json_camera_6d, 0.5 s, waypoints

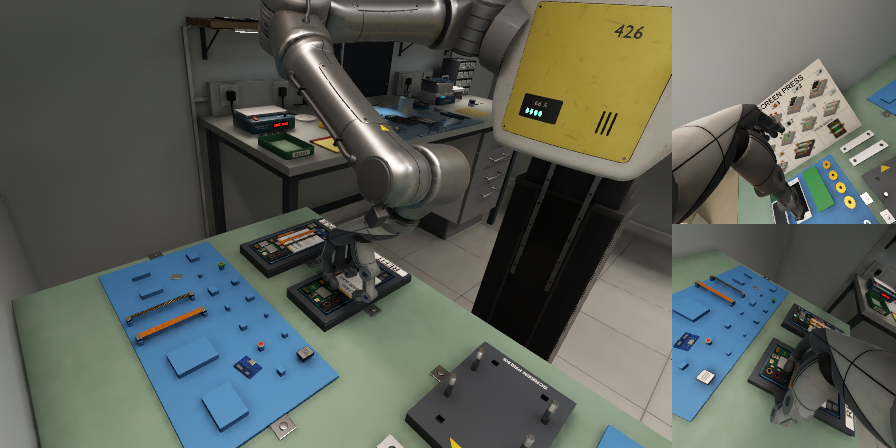R 15 108 586, -9 95 29, -66 -27 70, 19, tips 16 26 122, 17 76 124, 7 47 80, -11 43 71. L 245 65 159, -7 86 50, 75 -28 60, 104, tips 9 10 133, 25 -112 135, 7 -113 135, -11 -113 131. Base. Camera 1229, 7 -86 -50
{"right": {"position": [0.015, 0.108, 0.586], "rotation": [-0.745, 0.127, -0.655, -0.661, -0.272, 0.700], "gripper": 0.019, "thumb": [0.016, 0.026, 0.122], "index": [0.017, 0.076, 0.124], "middle": [0.007, 0.047, 0.080], "ring": [-0.011, 0.043, 0.071]}, "left": {"position": [0.245, 0.065, 0.159], "rotation": [-0.654, -0.421, 0.629, 0.753, -0.281, 0.595], "gripper": 0.104, "thumb": [0.009, 0.010, 0.133], "index": [0.025, -0.112, 0.135], "middle": [0.007, -0.113, 0.135], "ring": [-0.011, -0.113, 0.131]}, "base": [0.000, 0.000, 0.000]}

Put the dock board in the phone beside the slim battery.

{"right": {"position": [-0.066, 0.140, 0.525], "rotation": [-0.678, 0.143, -0.721, -0.714, -0.360, 0.600], "gripper": 0.006, "thumb": [0.017, 0.035, 0.122], "index": [0.018, 0.065, 0.124], "middle": [0.007, 0.048, 0.079], "ring": [-0.010, 0.043, 0.071]}, "left": {"position": [0.244, 0.066, 0.159], "rotation": [-0.654, -0.421, 0.629, 0.753, -0.281, 0.595], "gripper": 0.104, "thumb": [0.009, 0.010, 0.133], "index": [0.025, -0.112, 0.135], "middle": [0.007, -0.113, 0.135], "ring": [-0.011, -0.113, 0.131]}, "base": [0.000, 0.000, 0.000]}
